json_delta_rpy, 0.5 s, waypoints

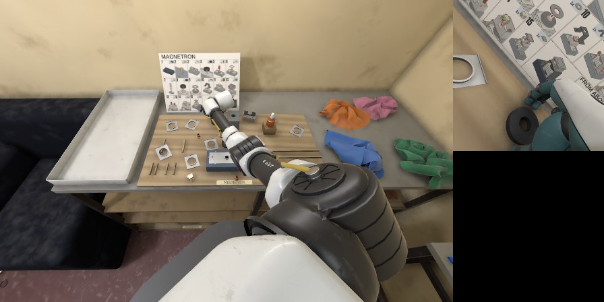R 613 -464 27, 0 0 -100, 92 -39 0, 66, tips 15 6 124, 23 87 126, 6 87 125, -10 40 66, -21 39 59. Base. Head -41 53. Camera 49 -53 677, 45 -39 -80, -65 -76 0

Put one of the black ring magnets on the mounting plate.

{"arm": {"position": {"x": -0.1, "y": 0.2, "z": -0.2}, "grip": 0.56, "thumb": {"thumb_x": 0.1, "thumb_y": 7.0, "thumb_z": 0.0}, "index": {"index_x": 0.0, "index_y": -6.8, "index_z": 0.0}, "middle": {"middle_x": 0.0, "middle_y": -8.0, "middle_z": 0.0}, "ring": {"ring_x": 0.0, "ring_y": 0.0, "ring_z": 0.2}, "little": {"little_x": 0.2, "little_y": 0.0, "little_z": -0.7}}, "head": {"pan": 0.1, "tilt": 0.0}}
